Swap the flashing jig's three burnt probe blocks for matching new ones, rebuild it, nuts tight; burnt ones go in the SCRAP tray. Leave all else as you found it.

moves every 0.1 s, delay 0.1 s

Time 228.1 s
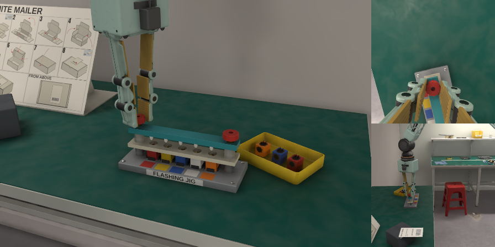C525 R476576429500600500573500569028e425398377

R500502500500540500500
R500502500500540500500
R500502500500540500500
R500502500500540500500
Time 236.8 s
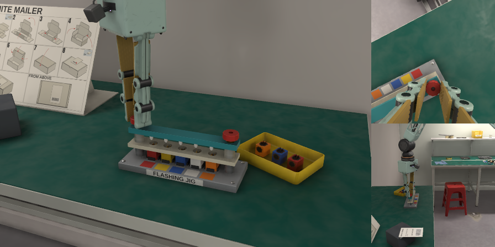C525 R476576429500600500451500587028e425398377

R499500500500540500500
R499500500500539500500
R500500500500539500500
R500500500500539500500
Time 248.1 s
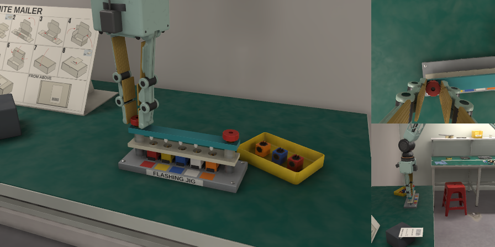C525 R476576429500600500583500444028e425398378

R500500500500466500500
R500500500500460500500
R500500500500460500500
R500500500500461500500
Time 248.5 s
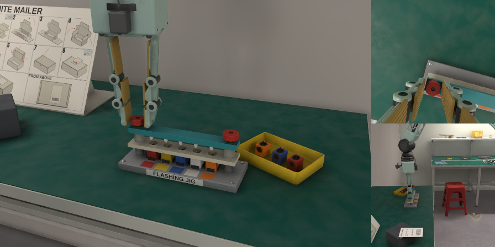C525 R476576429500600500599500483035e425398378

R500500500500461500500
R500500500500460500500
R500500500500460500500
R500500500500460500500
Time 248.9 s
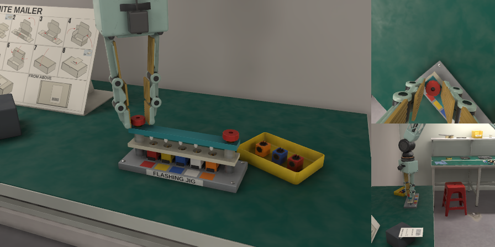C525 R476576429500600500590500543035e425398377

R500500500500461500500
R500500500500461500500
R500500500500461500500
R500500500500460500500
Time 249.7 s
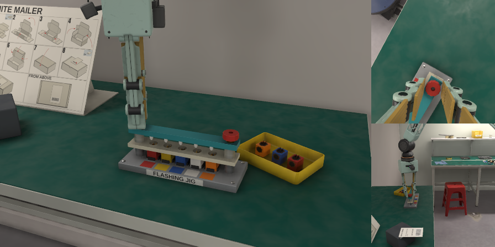C525 R476576429500600500492500600035e425398378

R500500500500461500500
R500500500500461500500
R500500499500461500500
R500500500500460500500
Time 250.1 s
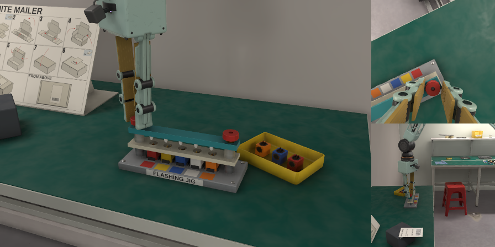C525 R476576429500600500437500577035e425398378

R500500500500460500500
R500500500500461500500
R500500500500461500500
R500500500500460500500
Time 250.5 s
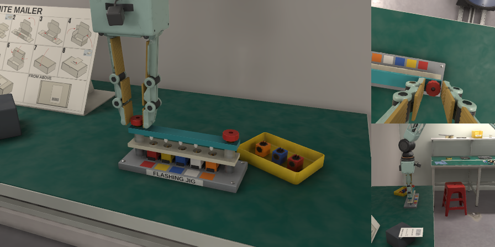C525 R476576428500600500404500527035e425398377

R500500500500460500500
R500500500500461500500
R500500500500461500500
R500500500500461500500
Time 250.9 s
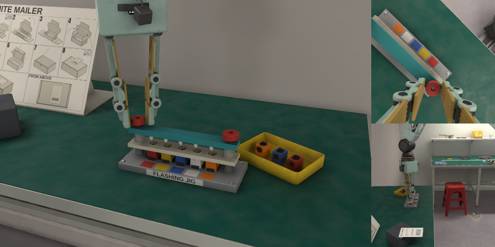C525 R476576428500600500406500467035e425398377

R500500500500460500500
R500500500500460500500
R500500500500461500500
R500500500500461500500
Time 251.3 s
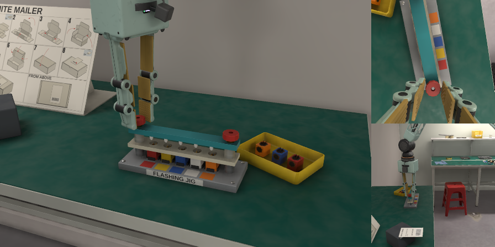C525 R476576428500600500441500419035e425398377

R500500500500461500500
R500500500500461500500
R500500500500460500500
R500500500500460500500
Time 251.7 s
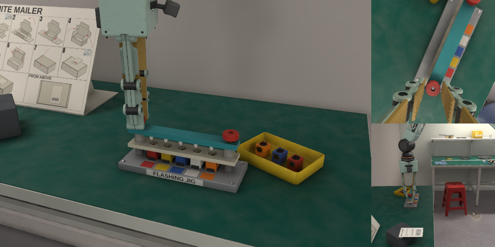C525 R476576428500600500497500400035e425398377

R500500500500461500500
R500500500500465500500
R500500500500479500500
hold
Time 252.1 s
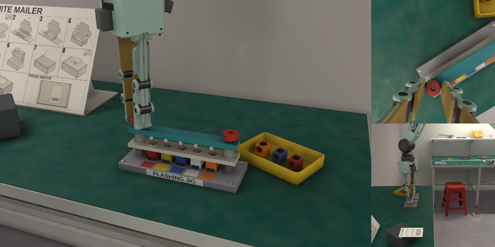C525 R476576429500600500553500415035e425398378

hold
R500500500500501500481
hold
R500500500500505500500
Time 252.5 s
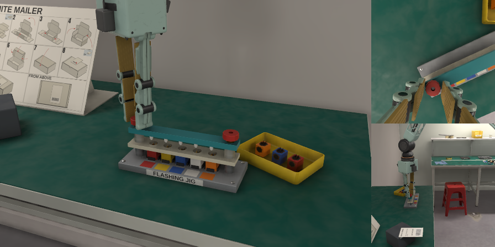C525 R476576429500600500558500419035e425398378

R500500500500519500500
R500500500500533500500
R500500500500540500500
R500500500500541500500
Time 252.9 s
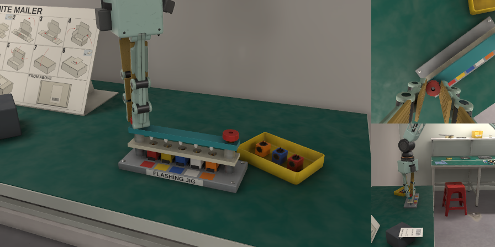C525 R476576429500600500534500406027e425398378

R500500500500541500500
R500500500500541500500
R500500500500541500500
R500500500500541500500
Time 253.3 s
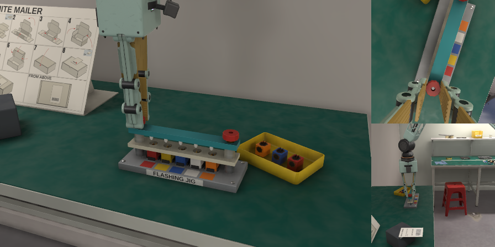C525 R476576429500600500472500404027e425398378

R500500500500541500500
R500500500500541500500
R500500500500541500500
R500500500500541500500
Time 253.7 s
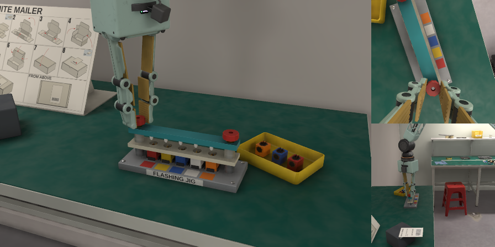C525 R476576429500600500421500439027e425398378

R500500500500541500500
R500500500500541500500
R500500500500541500500
R500500500500540500500
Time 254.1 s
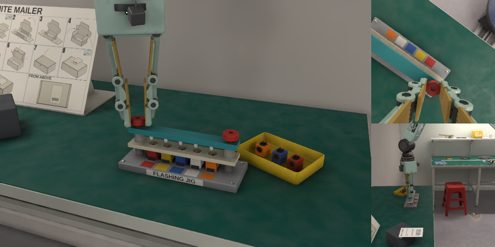C525 R476576429500600500400500497027e425398377

R500500500500540500500
R500500500500541500500
R500500500500541500500
R500500500500541500500
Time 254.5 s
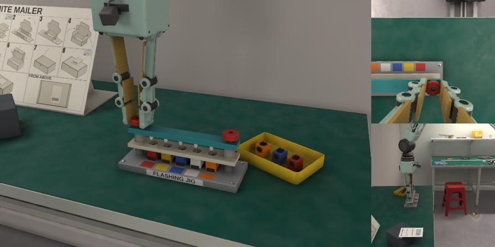C525 R476576429500600500417500556027e425398377

R500500500500541500500
R500500500500541500500
R500500500500541500500
R500500500500541500500
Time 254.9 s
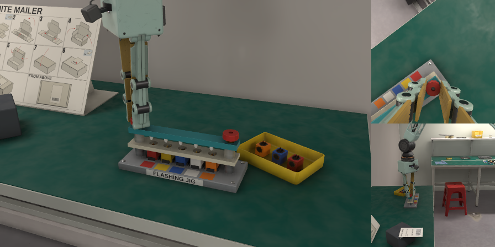C525 R476576429500600500466500594027e425398377

R500500500500541500500
R500500500500541500500
R500500500500541500500
R500500500500541500500
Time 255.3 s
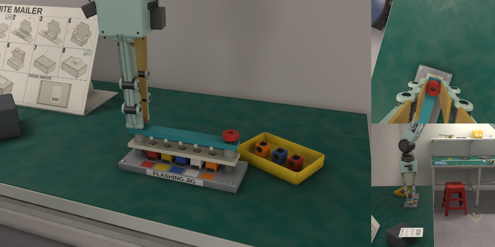C525 R476576429500600500528500596027e425398378

R500500500500541500500
R500500500500542500500
R500500500500542500500
R500500500500484500500
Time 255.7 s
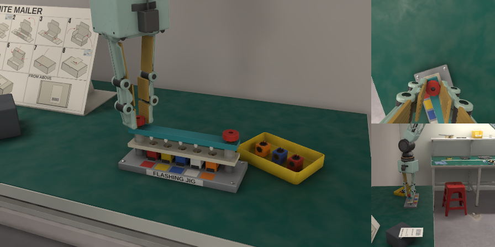C525 R476576429500600500578500563027e425398378

hold
hold
hold
hold
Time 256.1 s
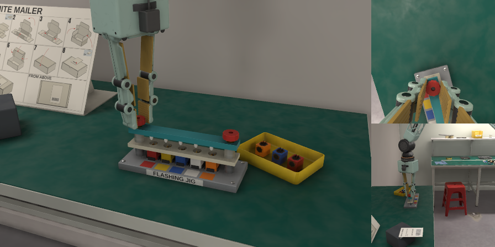C525 R476576429500600500569500572027e425398378

R500500500500511500500
R500500500500523500500
R500500500500530500500
R500500500500531500500
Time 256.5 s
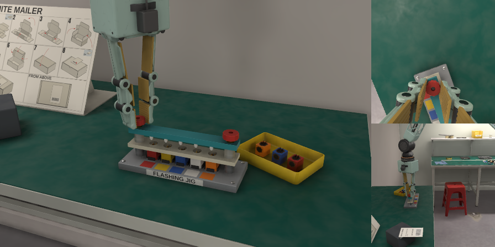C525 R476576429500600500579500561027e425398378

R500500500500531500500
R500500500500530500500
R500500500500520500500
hold
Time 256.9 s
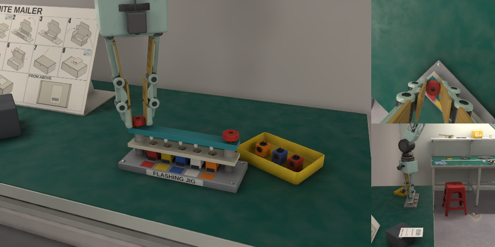C525 R476576429500600500597500525027e425398378

hold
R500500500500504500533
hold
hold
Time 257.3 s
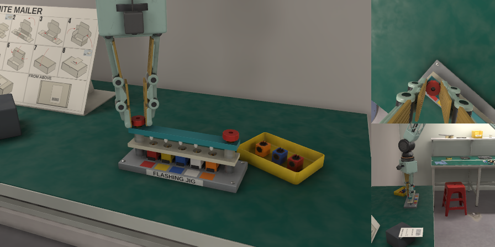C525 R476576429500600500598500520027e425398378

hold
hold
hold
R500498500
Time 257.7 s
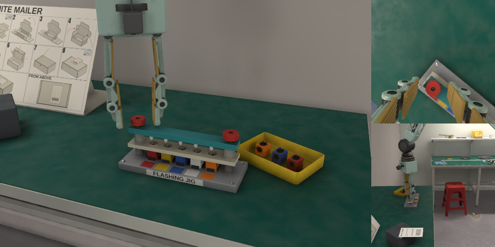C525 R476576429500600500599500517060e425398378

R500490500
R500480500
R500468500
R500461500
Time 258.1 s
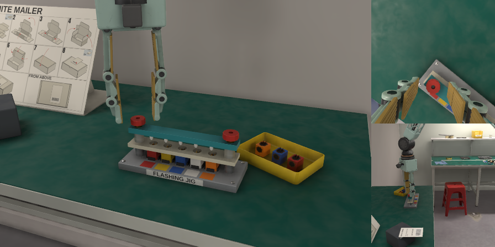C525 R476572428500600500599500517060e423396376

R500458500
R500461500
R500469500
R500479500
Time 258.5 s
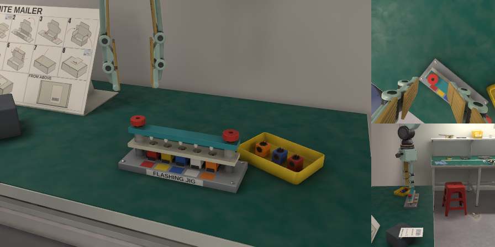C525 R476555428501600500599499517061e417386369

R500490501
hold
R500501500
hold
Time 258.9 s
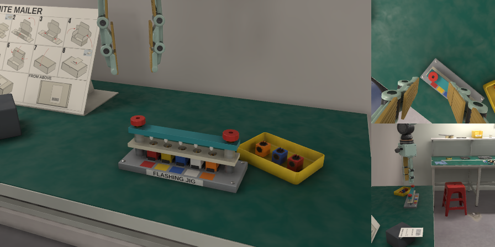C525 R476549429500600500599500517061e415384367

hold
hold
hold
hold
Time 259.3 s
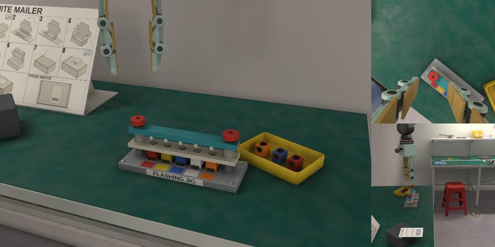C525 R476549429500600500599500517060e415384367

hold
hold
hold
hold
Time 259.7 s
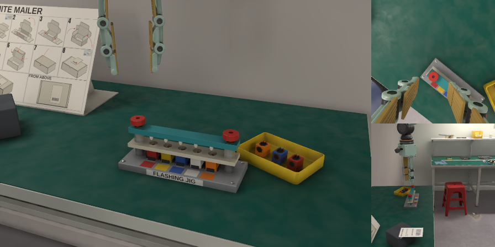C525 R476549429500600500599500517060e415384367

done
